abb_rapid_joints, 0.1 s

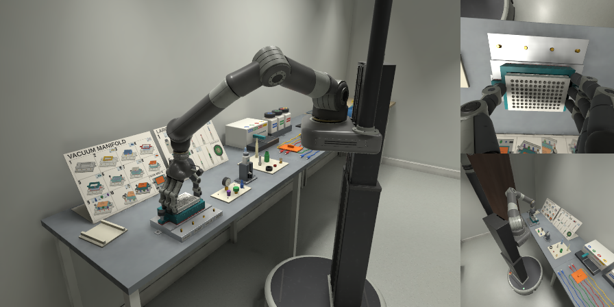R joints -59 66 -44 86 -109 -59 126, 601 308 894, 2 1 -100, 42 91 1, 123, tips 0 -73 177, 30 73 178, 0 73 179, -30 72 178. Torso joints 882. Base. Camera 171 1300 1467, 22 -91 -34, -97 -23 -1
MoveAbsJ [-58.8,66.3,-44.4,85.8,-108.5,-59.1,125.8], vmax, fine, tool0;
g_MoveTo 122.8;
Set_thumb [0.0,-73.5,176.6];
Set_index [30.3,72.6,178.5];
Set_middle [0.0,72.6,178.6];
Set_ring [-30.3,72.2,178.2];
Set_torso [882.0];
Set_base [0.0,0.0,0.0];

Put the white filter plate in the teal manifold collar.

MoveAbsJ [-58.6,66.6,-44.3,85.6,-108.3,-58.8,125.5], vmax, fine, tool0;
g_MoveTo 107.8;
Set_thumb [0.0,-62.4,177.8];
Set_index [30.3,66.0,179.5];
Set_middle [0.0,66.4,179.5];
Set_ring [-30.3,64.9,179.2];
